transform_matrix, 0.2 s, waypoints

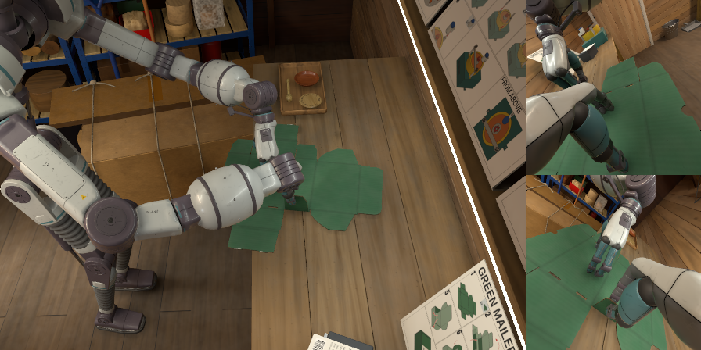R 772 -119 61, 13 -1 -99, 5 100 0, 0, tips 22 42 152, 26 59 153, 9 56 78. L 681 19 21, 2 -1 -100, -30 95 -1, 104, tips 18 4 153, 30 -118 155, 5 -122 154. Base. Camera 828 -1172 1278, -9 68 -73, 100 8 -5
right matrix: -0.990 0.049 0.130 0.772 0.048 0.999 -0.009 -0.119 -0.130 -0.003 -0.992 0.061; gripper: 0.000; thumb: 0.022 0.042 0.152; index: 0.026 0.059 0.153; middle: 0.009 0.056 0.078
left matrix: -0.955 -0.297 0.018 0.681 -0.297 0.955 -0.006 0.019 -0.016 -0.011 -1.000 0.021; gripper: 0.104; thumb: 0.018 0.004 0.153; index: 0.030 -0.118 0.155; middle: 0.005 -0.122 0.154
base: 0.000 0.000 0.000

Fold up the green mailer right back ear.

right matrix: -0.992 0.045 0.121 0.775 0.044 0.999 -0.008 -0.119 -0.121 -0.002 -0.993 0.058; thumb: 0.025 0.071 0.141; index: 0.031 0.033 0.138; middle: 0.009 0.056 0.079
left matrix: -0.955 -0.297 -0.004 0.681 -0.297 0.955 0.011 0.020 0.001 0.012 -1.000 0.005; gripper: 0.088; thumb: 0.021 -0.003 0.154; index: 0.030 -0.116 0.155; middle: 0.006 -0.118 0.155
base: 0.002 -0.001 0.001
